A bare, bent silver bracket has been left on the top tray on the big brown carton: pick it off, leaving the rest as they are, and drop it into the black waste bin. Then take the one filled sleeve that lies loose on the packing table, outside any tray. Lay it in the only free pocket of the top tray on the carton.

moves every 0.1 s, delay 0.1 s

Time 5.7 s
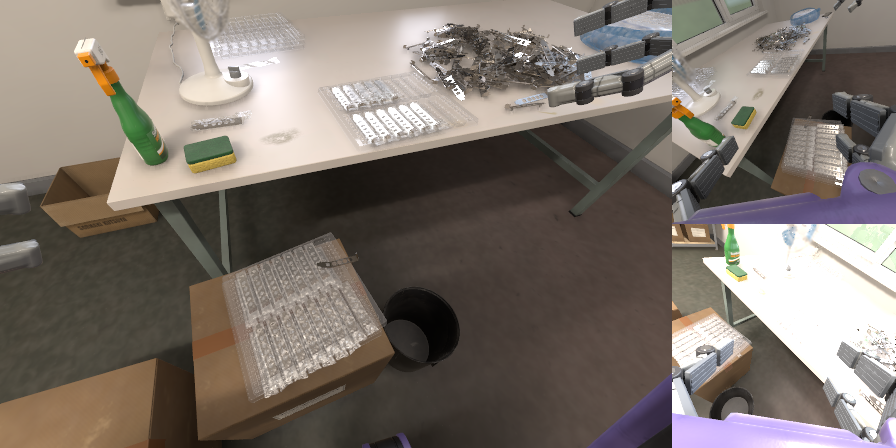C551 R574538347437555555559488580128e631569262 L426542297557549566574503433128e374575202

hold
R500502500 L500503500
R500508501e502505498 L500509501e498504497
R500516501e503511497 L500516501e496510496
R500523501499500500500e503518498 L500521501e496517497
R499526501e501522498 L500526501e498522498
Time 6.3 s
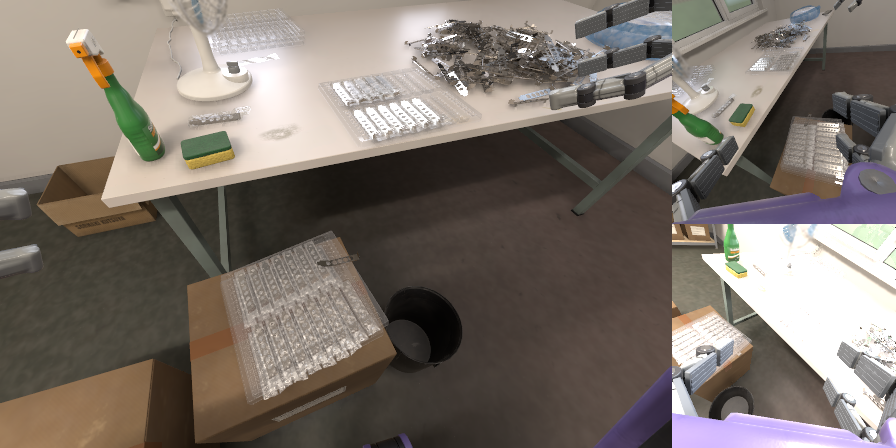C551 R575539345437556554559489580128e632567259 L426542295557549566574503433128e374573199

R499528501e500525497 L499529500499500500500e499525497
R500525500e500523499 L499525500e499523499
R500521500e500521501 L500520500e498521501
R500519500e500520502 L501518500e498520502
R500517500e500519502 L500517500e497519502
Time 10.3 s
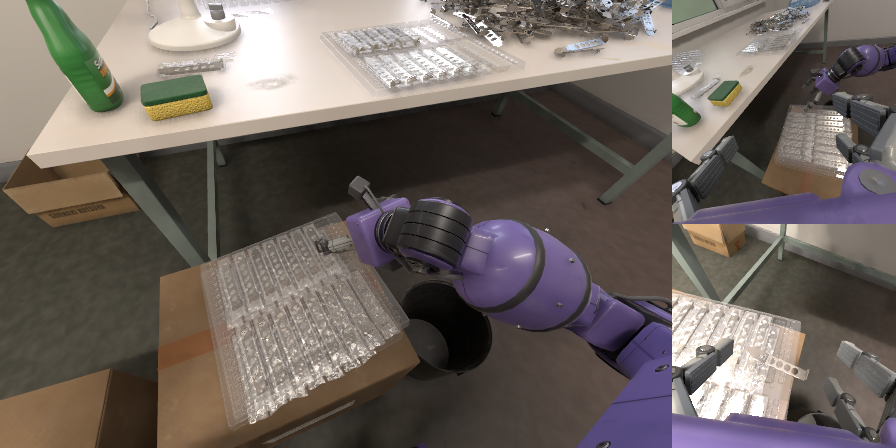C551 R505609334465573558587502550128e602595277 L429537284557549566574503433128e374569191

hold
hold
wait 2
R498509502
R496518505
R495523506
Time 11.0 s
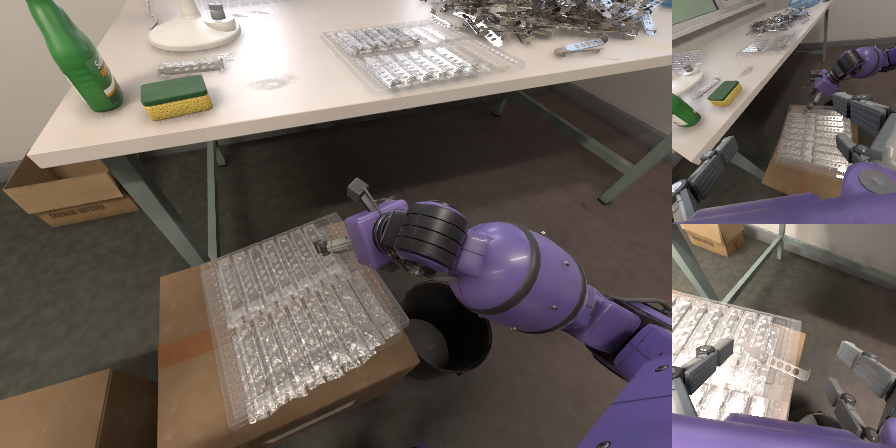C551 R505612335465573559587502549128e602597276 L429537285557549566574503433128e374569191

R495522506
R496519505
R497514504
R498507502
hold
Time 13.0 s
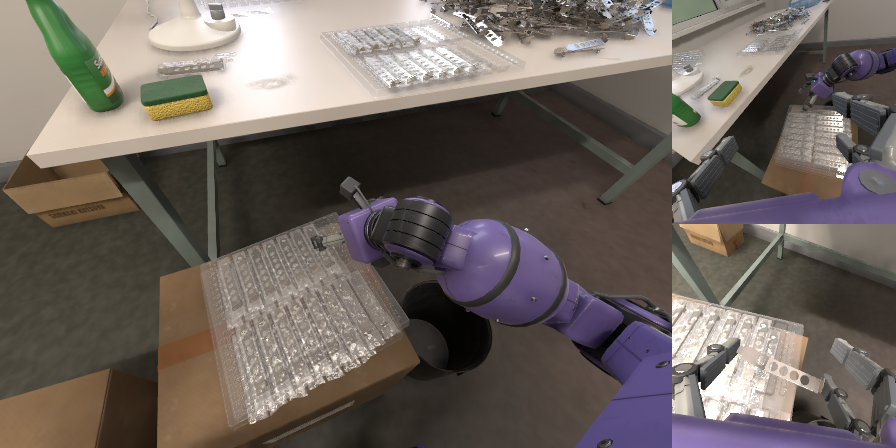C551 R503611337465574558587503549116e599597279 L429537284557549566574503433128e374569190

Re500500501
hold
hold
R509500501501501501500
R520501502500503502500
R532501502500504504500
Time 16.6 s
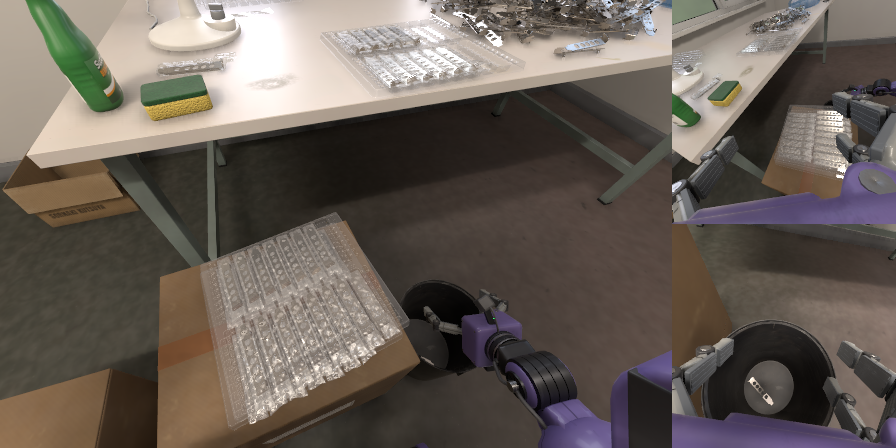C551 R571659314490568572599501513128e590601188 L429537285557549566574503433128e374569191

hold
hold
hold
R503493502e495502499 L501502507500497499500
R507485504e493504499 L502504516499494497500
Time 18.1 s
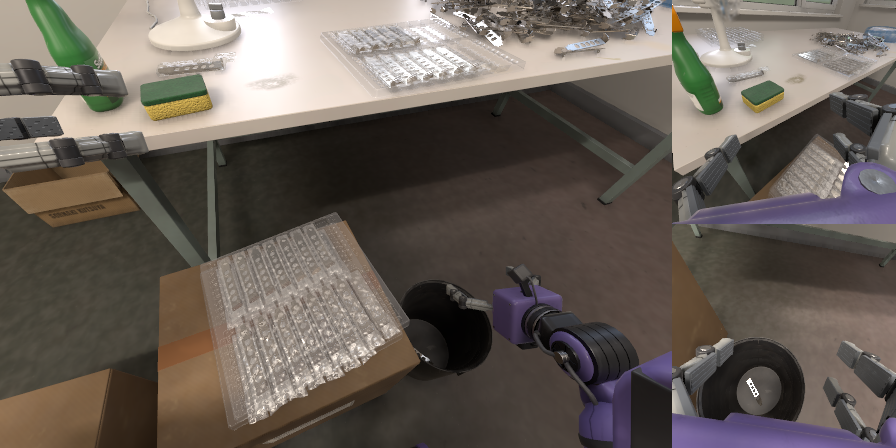C551 R580641319490569572599501513128e595600191 L433539323532543585593470480114e365542209

L498491524495485489500e499478528
L495490523496485489477
L495490521495485489500
L496490521495485489477
L498489521495484490500
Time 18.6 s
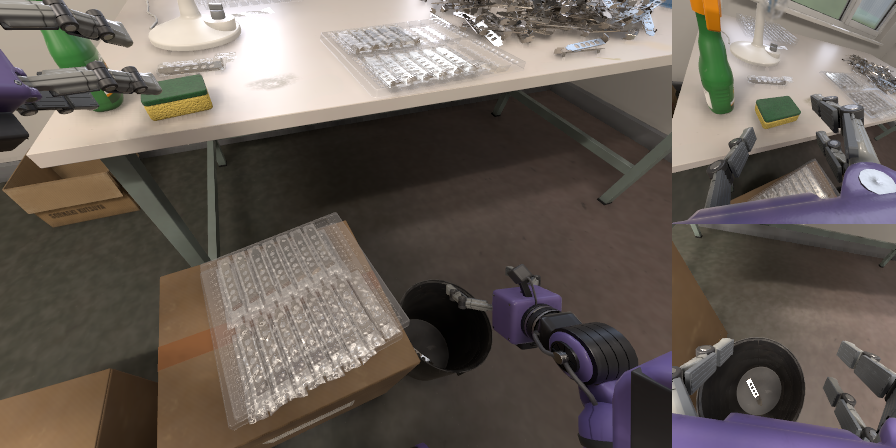C551 R580640319490568572599501513128e595600191 L431534335516546587586451510081e367537227

L499490521495484491481
L501490522495485491500
L503491523495484491488
L504491524495484492500
L505491524495484493496
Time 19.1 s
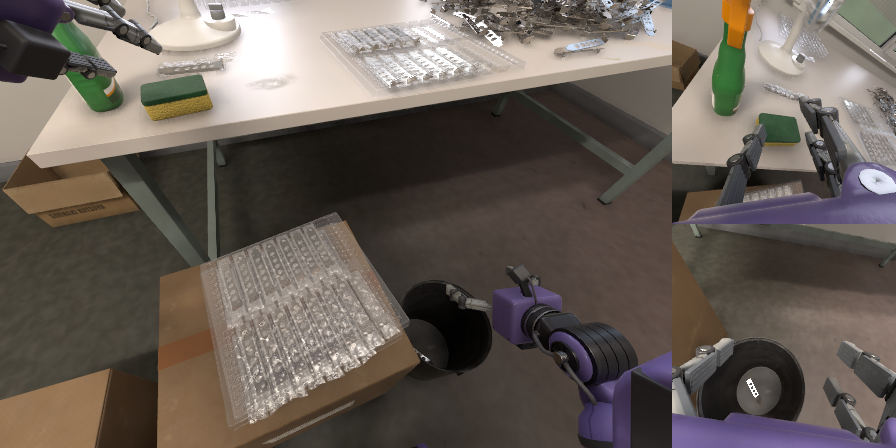C551 R580640319490568572599501513128e595600191 L431529348499553585569439539049e376539254

L506493525495483493500
L506495526495483493500
L506497526495484493500
L506499526495484493500e526484531
L505503526495483494500e521476524
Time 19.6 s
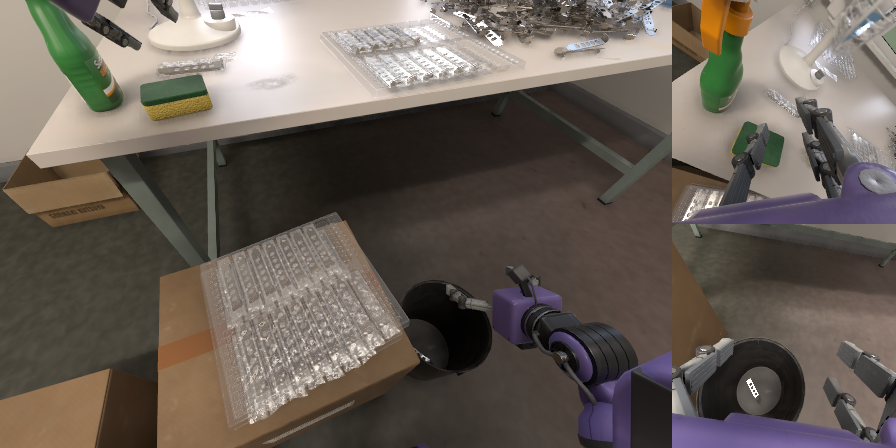C551 R580640319490568572599501513128e595600191 L434526362482563575544437564046e391534276

L502505526495483494500e521474521
L500507526494483493500e523479520
L500510526494483493500e524481519
L499512526495484494500e525486518
L497513526495484494500e527492518
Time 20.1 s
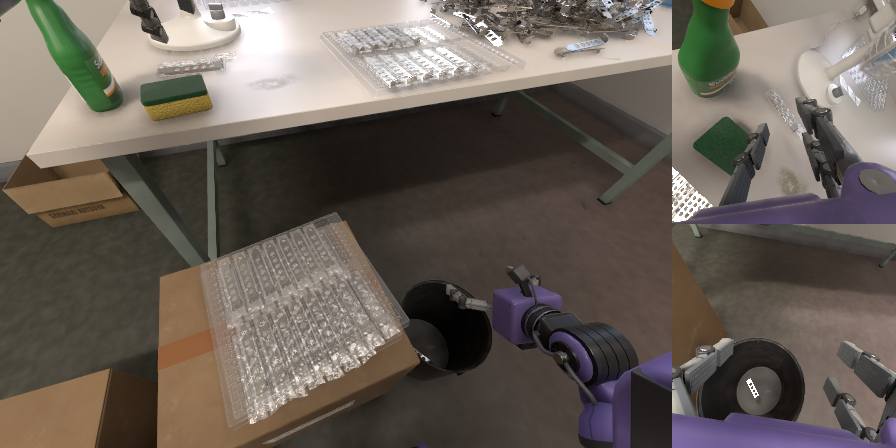C551 R580640319490568572599501513128e595600191 L435529376468574559512442580046e404522287

L497514523495485494500e526490516
L498513519496487496500e523489512
L498508513497491497500e518491509
L499506508498494497500
L499505505
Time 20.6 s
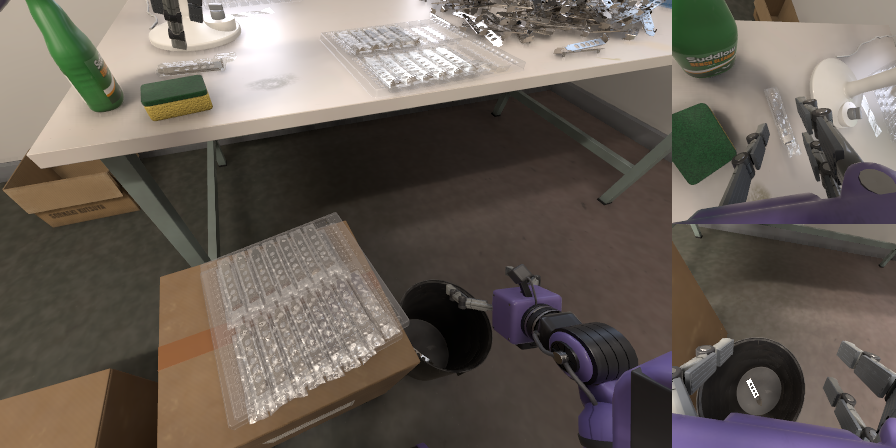C551 R580641319490568572599501513128e595600191 L434535386462581543488449585046e416518294

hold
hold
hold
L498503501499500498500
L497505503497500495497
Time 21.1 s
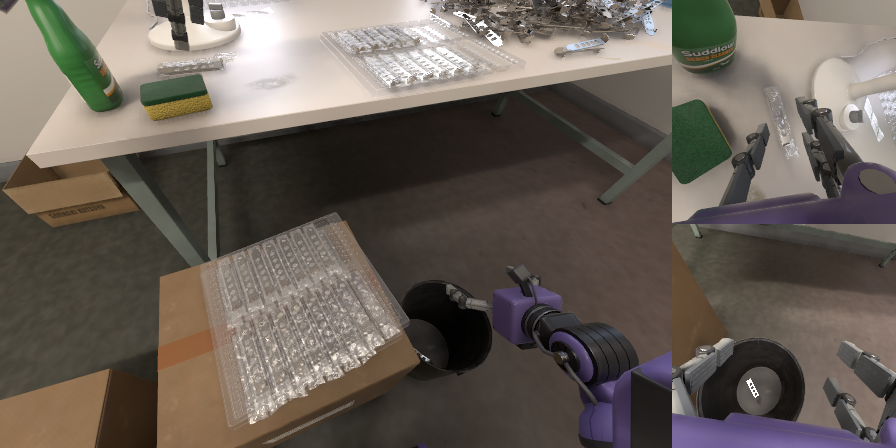C551 R580640319490568572599501513128e595600191 L434536387462582543486449585046e417518294

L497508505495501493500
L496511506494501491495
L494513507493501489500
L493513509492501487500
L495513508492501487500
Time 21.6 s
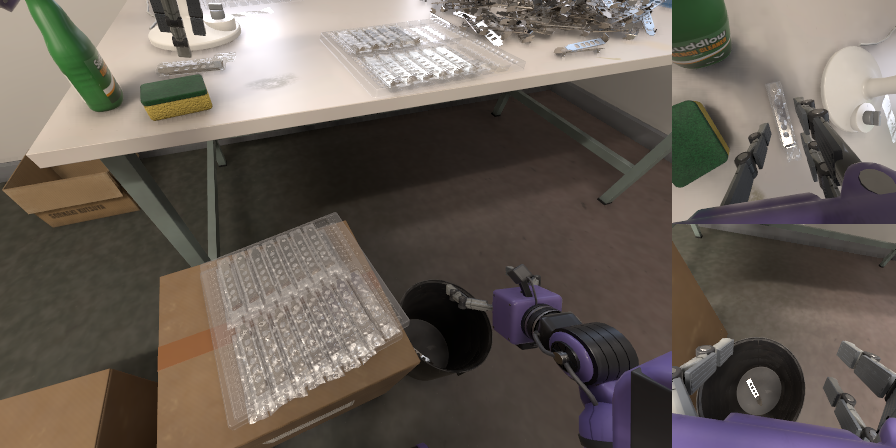C551 R580640319490568572599501513128e595600191 L431541390477592533479462590041e422517296

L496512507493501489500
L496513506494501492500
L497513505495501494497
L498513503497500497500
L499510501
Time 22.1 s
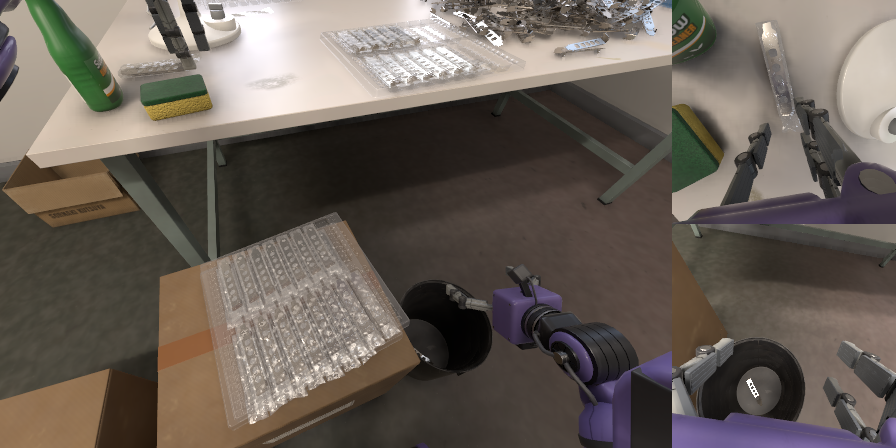C551 R579640319490568572599501513128e595600191 L429548393495597522476478594042e432513299

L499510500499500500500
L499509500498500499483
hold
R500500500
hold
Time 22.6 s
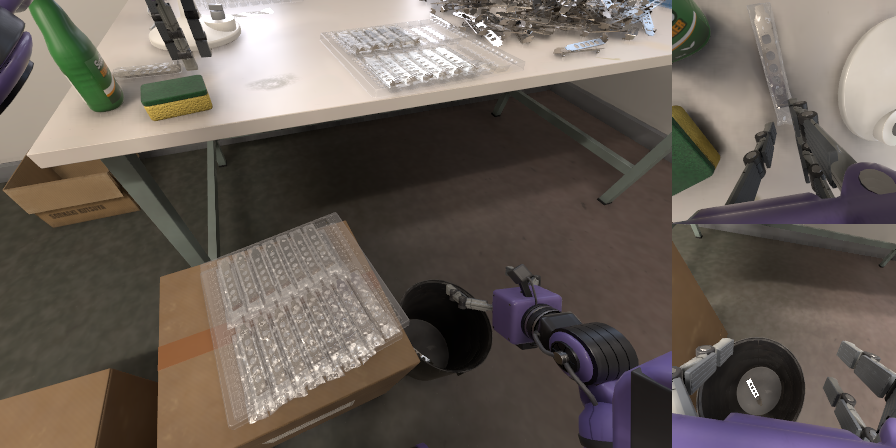C551 R579640319490568572599501513128e595600191 L429549394494597522476477594023e433513300

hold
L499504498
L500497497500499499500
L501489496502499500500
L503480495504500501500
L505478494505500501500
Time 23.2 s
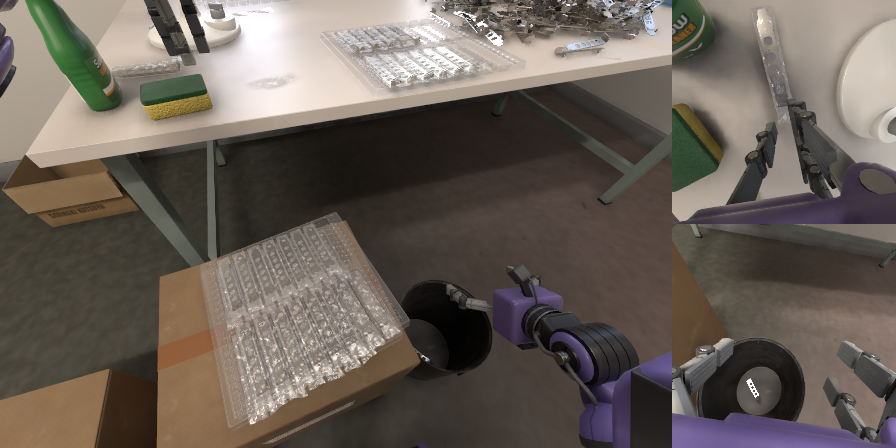C551 R580640319490568572599501513128e595600191 L430544392493597525476474594023e428514298

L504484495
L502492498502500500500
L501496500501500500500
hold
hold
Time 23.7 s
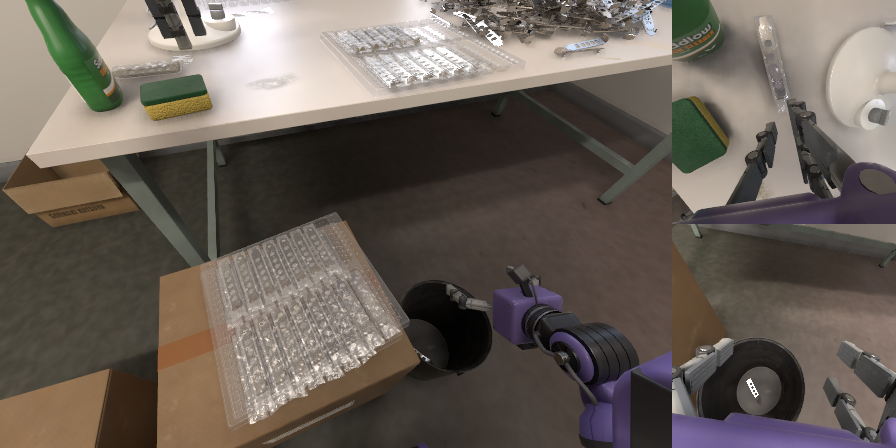C551 R580640319490568572599501513128e595600191 L431539391492596529476470592023e424514297

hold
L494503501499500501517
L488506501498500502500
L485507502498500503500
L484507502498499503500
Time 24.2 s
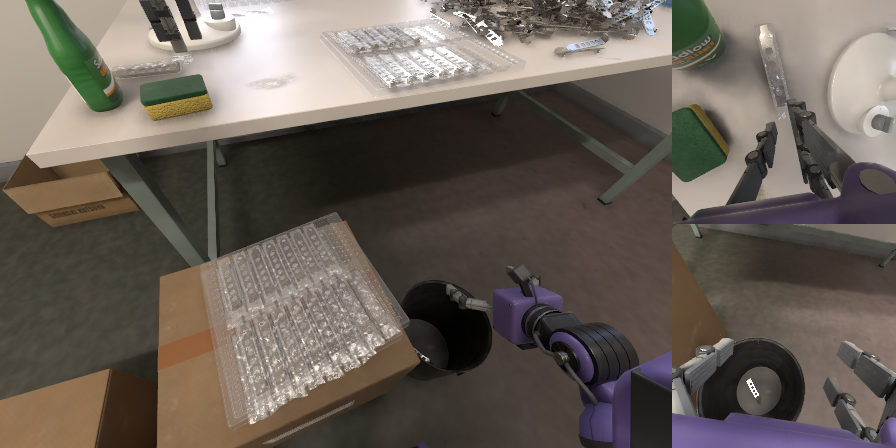C551 R580640319490568572599501513128e595600191 L427542392490596526477472593023e425513297

L485507501498499503500
L485507501498500503500
L488508502498500502500
L491509501498500502500
L494509500498500501500
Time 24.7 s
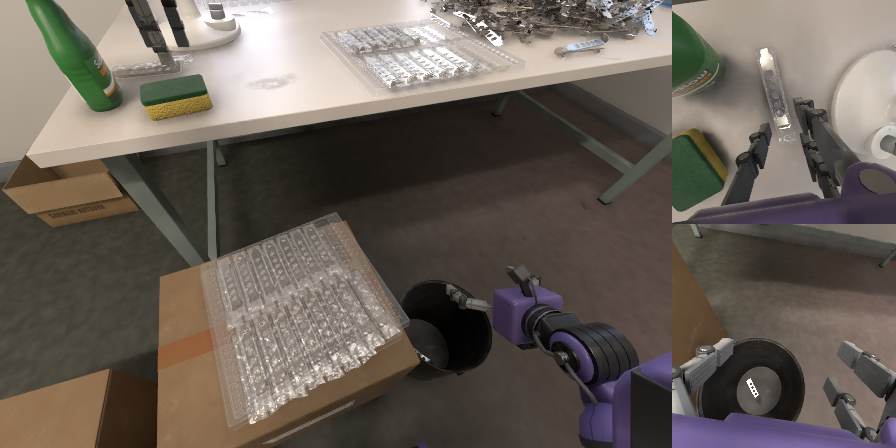C551 R580640319490568572599501513128e595600191 L420546392486596522477475594040e429512298

L496508500
L498507501499500500497
L498507500499500500494
L499507500499500500500
L499507500
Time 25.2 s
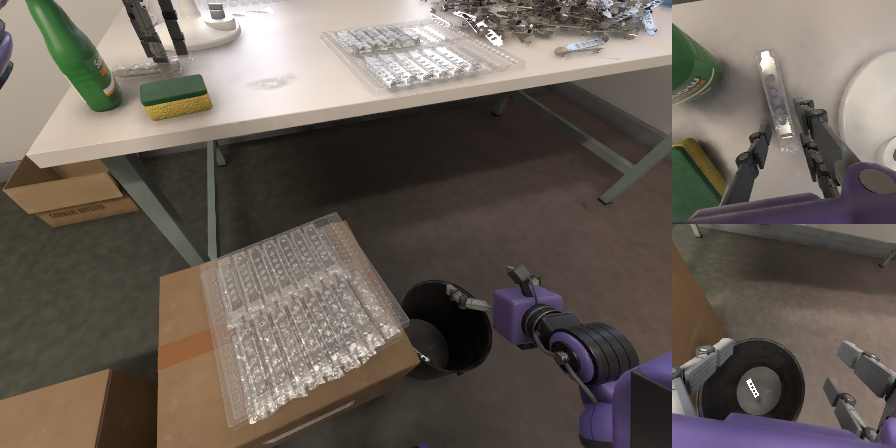C551 R580640319490568572599501513128e595600191 L418550392486597520477477595040e430513299

hold
hold
L500501501500500500489
hold
hold
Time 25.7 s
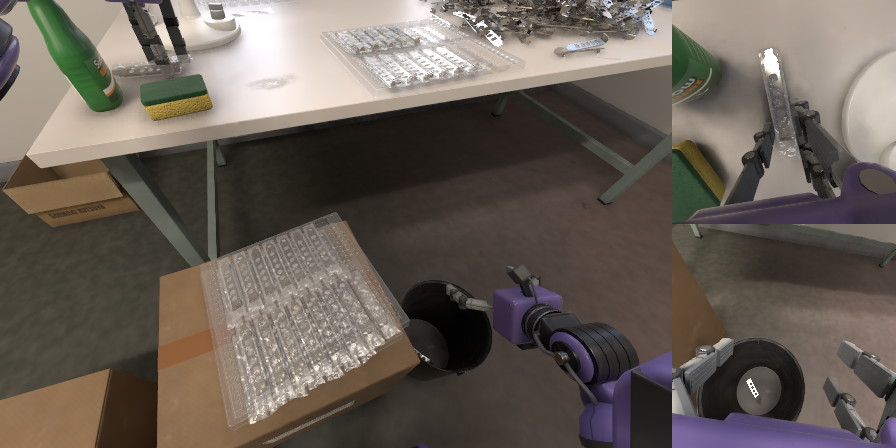C551 R580640319490568572599501513128e595600191 L418551392486597519477478595027e431513299

hold
L500499500
L502494499501500500500
L505488499502500500497
L512485500503499501500
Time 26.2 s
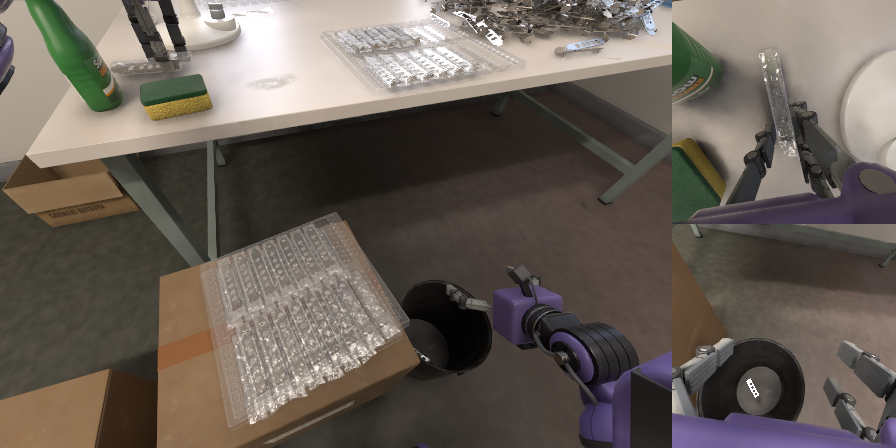C551 R580640319490568572599501513128e595600191 L419549392486597521477476594025e429513298

L519484501504500501500
L522485501505500501500
L520486501504500501500
L516489501503500501500
L512492501502500500500
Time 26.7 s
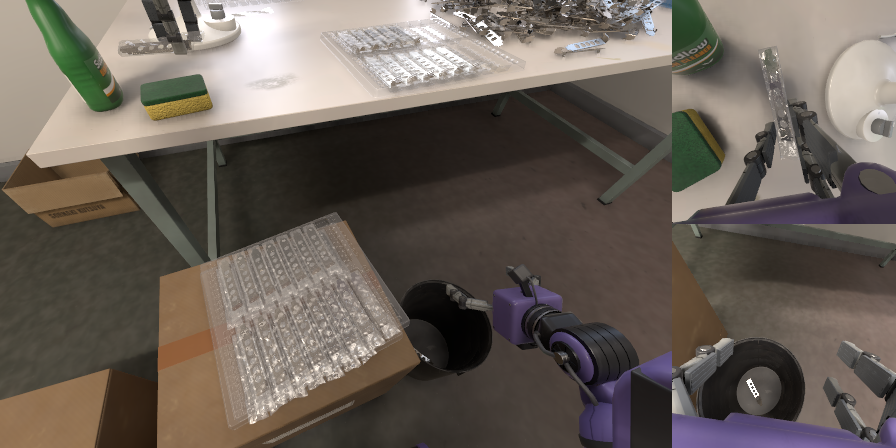C551 R580640319490568572599501513128e595600191 L430541393483594528478468592024e427513298

L505496500
hold
hold
hold
L506497496503502501500
L513493490506504502500
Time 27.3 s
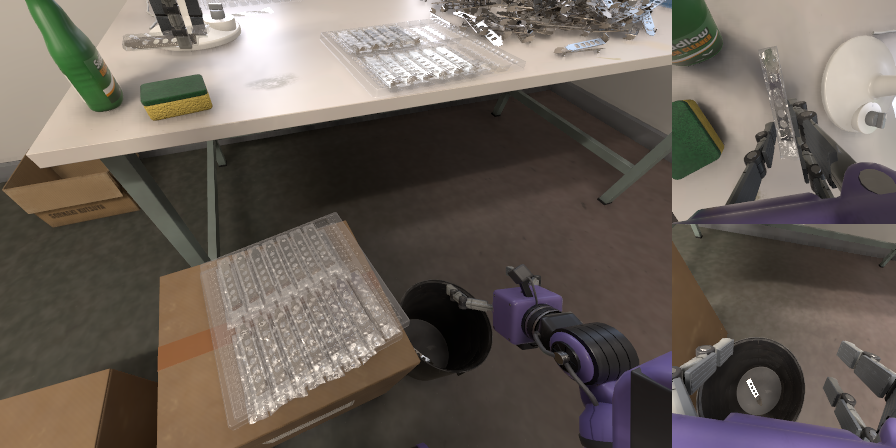C551 R580640319490568572599501513128e595600191 L431540393484594529478467592024e425513297

L520489481508506504500
L526487474510508504500
L531488467512510505500e469518486
L532490461512511505500
L533494458510511505500
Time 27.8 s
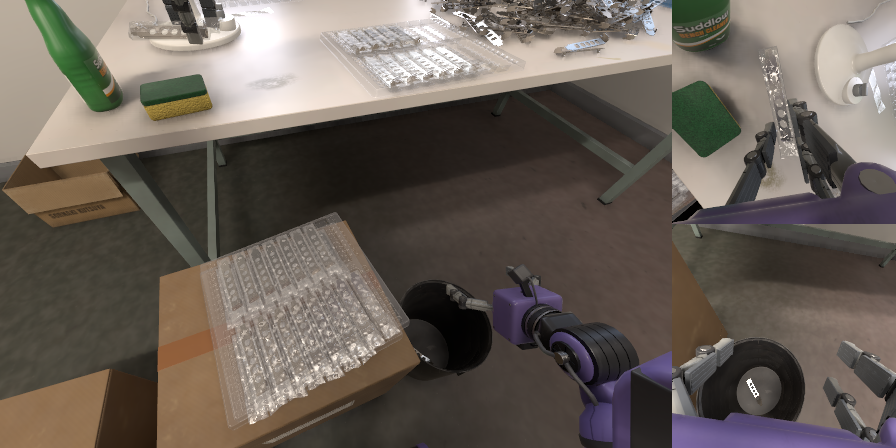C551 R580640319490568572599501513128e595600191 L445534379481585550494449586024e408522290

L532497457509510505500
L532501457508510505500e482496487
L531505457507511506500e486492489
L530508456506511506500e491499493
L530513457505511506500e497505498
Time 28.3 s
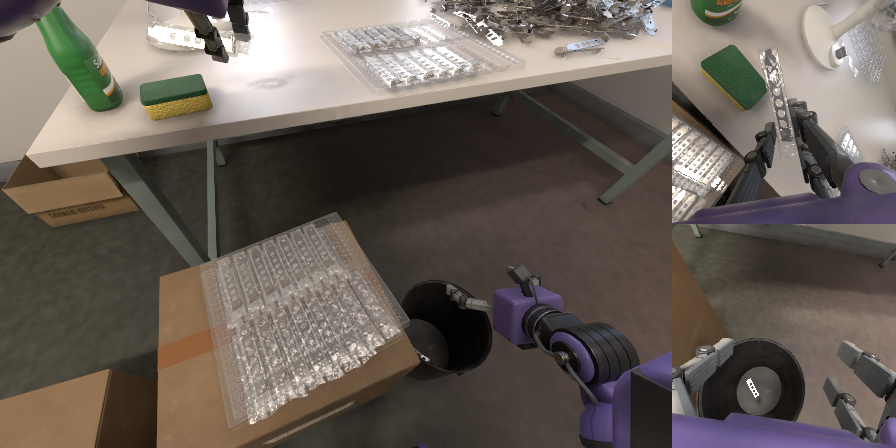C551 R580640319490568572599501513128e595600191 L462533356484572567517435574024e400523284

L529517458504511506500e501507501
L529520459503511506500e505509504
L529525462502511506500e508509506
L529530464501511506500e512511509
L528534468499512507500e513513510
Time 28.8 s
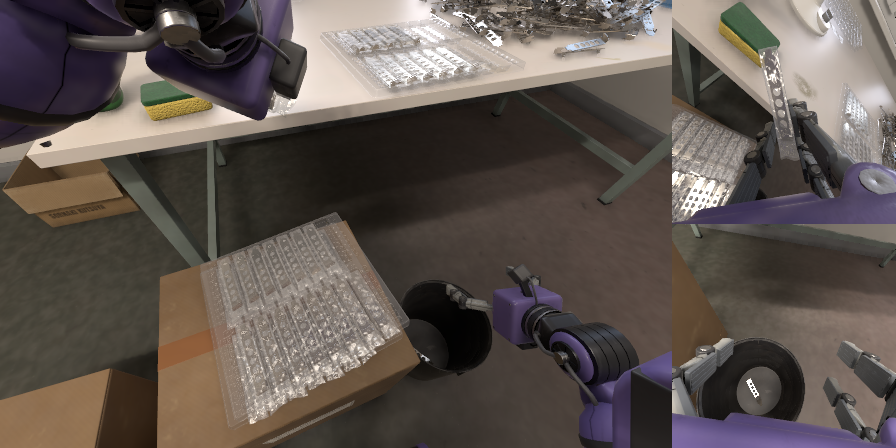C551 R580640319490568572599501513128e595600191 L478545334491565575539433563024e403528286

L527538472497512507500e516516511
L525542477495512507500e516519509
L524546483494512507500e515522508
L522548490492511506500e513522505
L520550495489511506500e510521503
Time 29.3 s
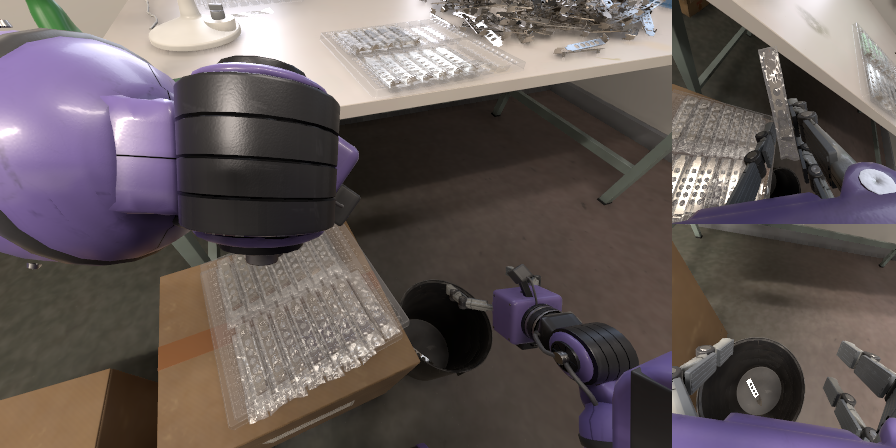C551 R580640319490568572599501513128e595600191 L492567321499570572560443556024e411538291

L517548501487511506500e507518501
L515546505485510506500e506516501
L512542508484509505500e506513501
L509538510484509505500e506510501
L507533512483508504500e508507502
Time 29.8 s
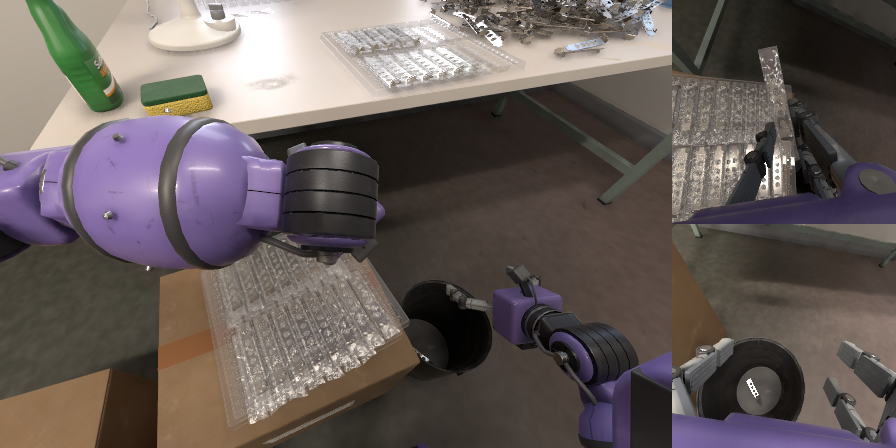C551 R580640319490568572599501513128e595600191 L500593323501586551576466556024e416546292

L506528512483507504500
L504525511483506504500
L503522510483506504500
L501518509484505504500
L500515507484505504500
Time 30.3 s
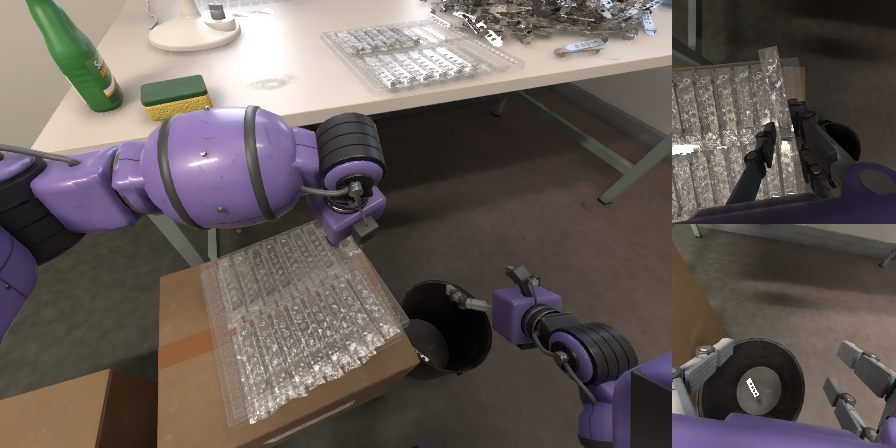C551 R580641319490568572599501513128e595600191 L503607329498598520585491552024e423549295

L500511505485505503500
L500508504487504503500
L500505503491503502500
L500503502494502502500
L499501501
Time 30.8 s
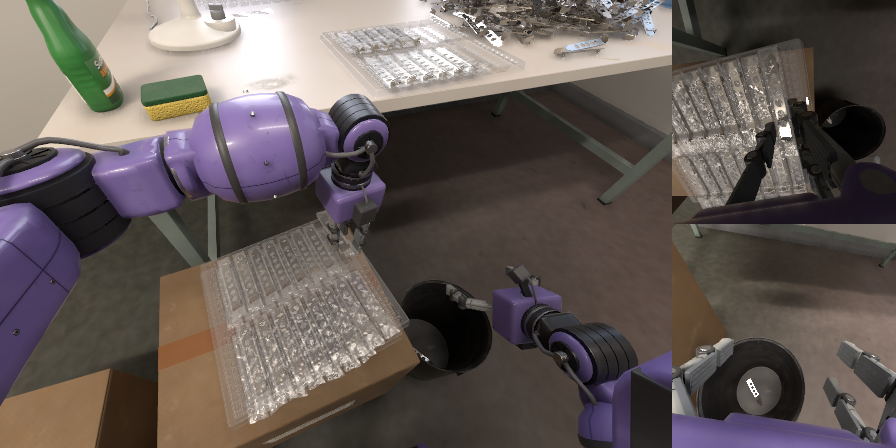C551 R580641319490568572599501513128e595600191 L502613331493600496588508546024e431550298

hold
hold
hold
L499506500
L499511500
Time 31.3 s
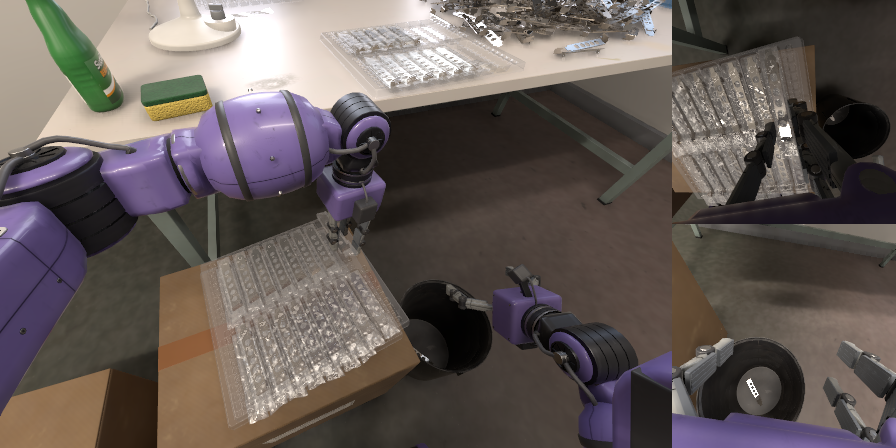C551 R580641319490568572599501513128e595600191 L502613332492600495589509546024e431550298

L499512500
L500509501
L500508501501499500500
L500507500
hold
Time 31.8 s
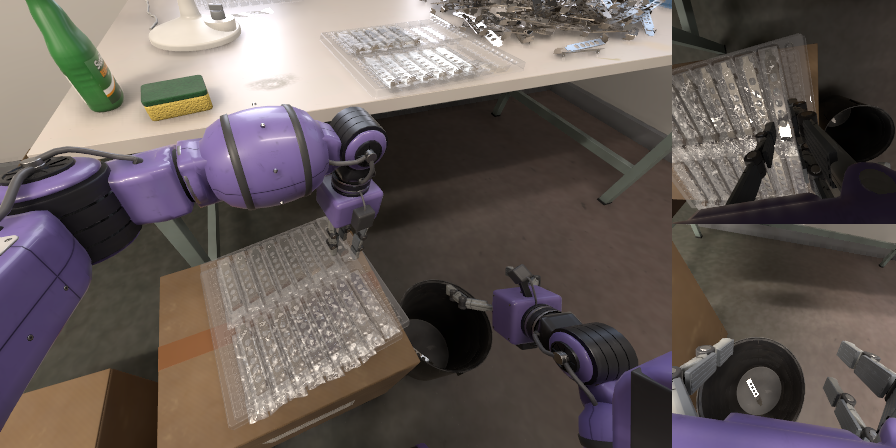C551 R580641319490568572599501513128e595600191 L502619332492600495588509546024e431553297

L500501500
hold
hold
L499501500
L499502500500500500508
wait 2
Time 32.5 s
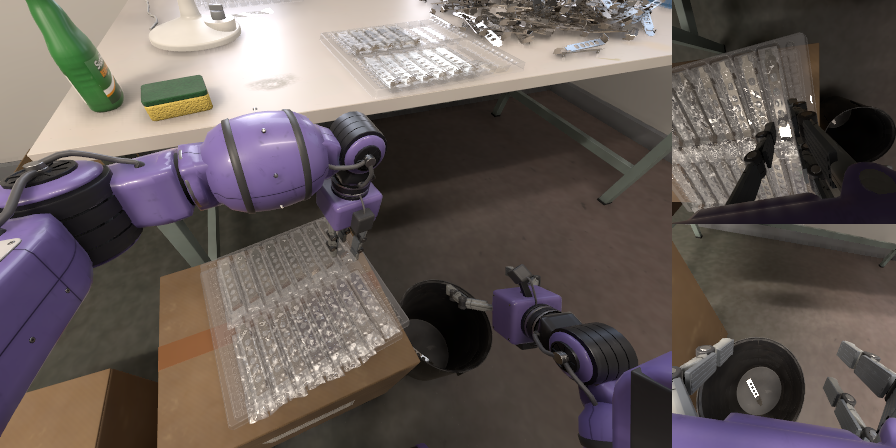C551 R580641319490568572599501513128e595600191 L502619332492600495588509546025e431553297

hold
hold
hold
L500498499502500498500
L500493499505501496506
L499488499509501493500
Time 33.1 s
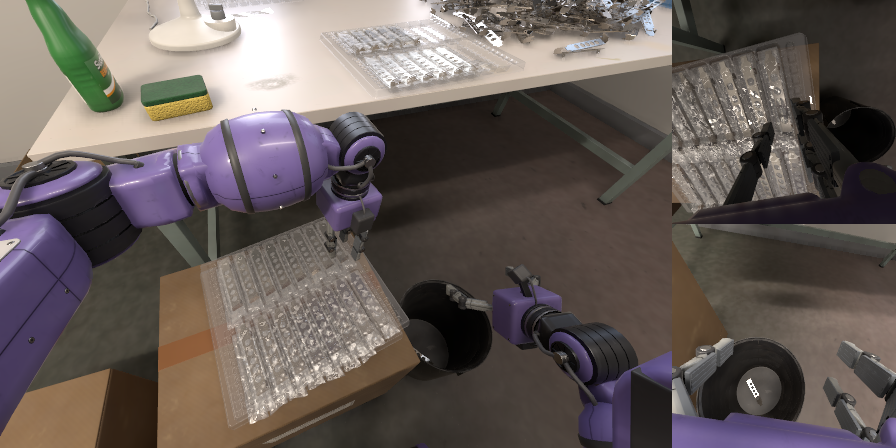C551 R580641319490568572599501513128e595600191 L502619331494600497588507546032e429553296

L499485498512500492515
L499483495514500492500
L498482493515500492512
L497482492516500493500
L497482492517500493513e475497488
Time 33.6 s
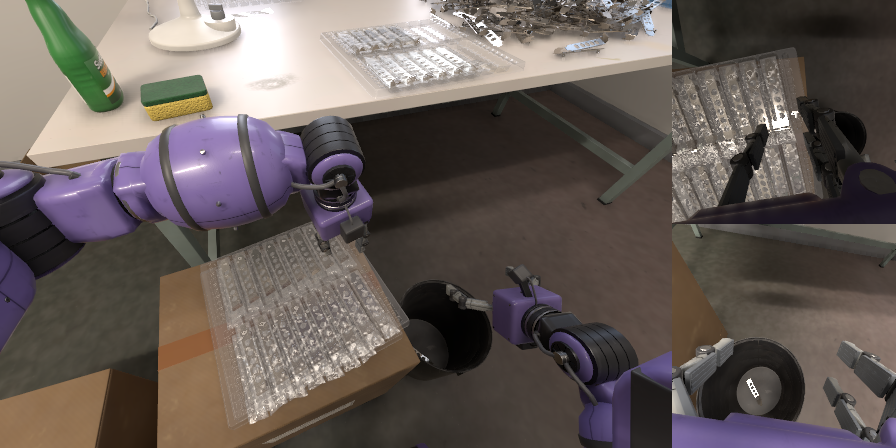C551 R580641319490568572599501513128e595600191 L501610329508597523588482544058e414552290

L497483491517500493500
L497483491517500494513
L497482492517500494500
L497483492516500494512
L497485493515500495500
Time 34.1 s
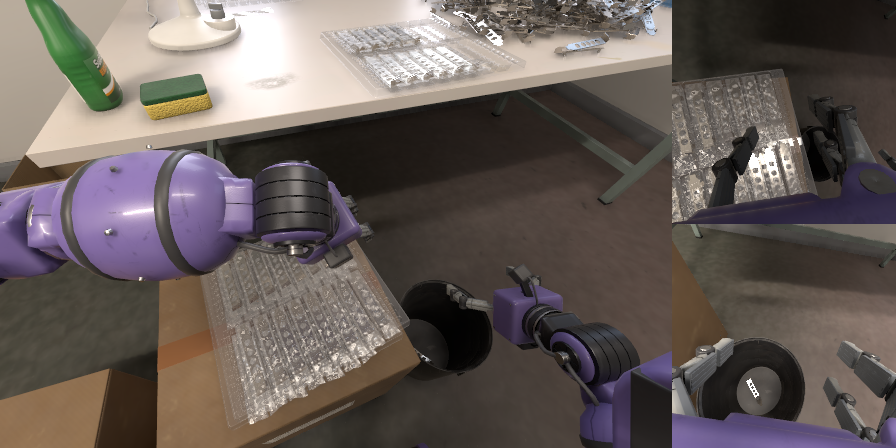C551 R580640319490568572599501513128e595600191 L499599324519583553584458534081e403553282

L498487494513500496505
L498490496509500496500
L499493497506500497500e494501494
hold
L500499499501500500500
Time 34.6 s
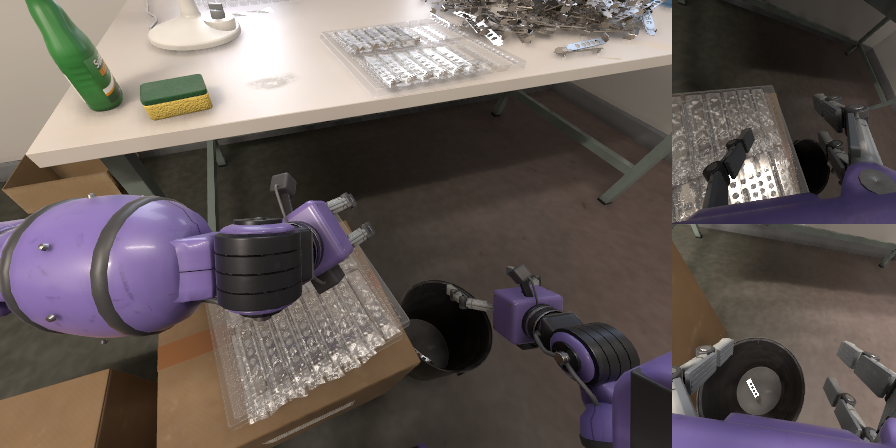C551 R580640319490568572599501513128e595600191 L498594322525570567581446525090e399555278

hold
hold
hold
hold
hold
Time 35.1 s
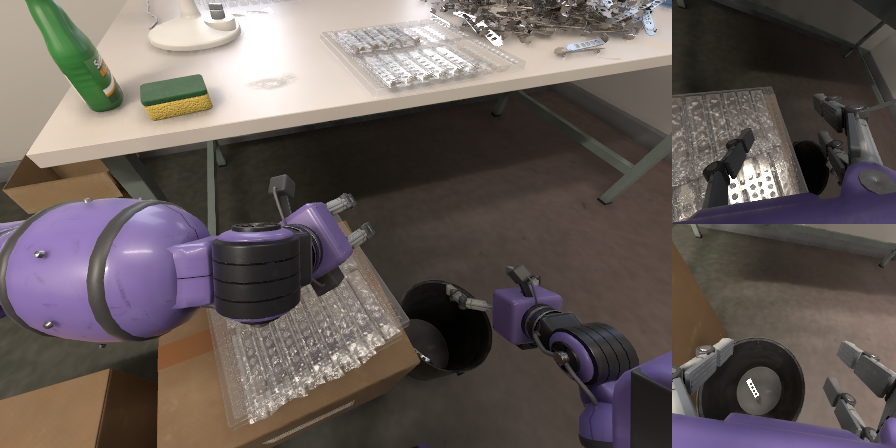C551 R580640319490568572599501513128e595600191 L498594321525569568581446525090e399556278

hold
hold
hold
hold
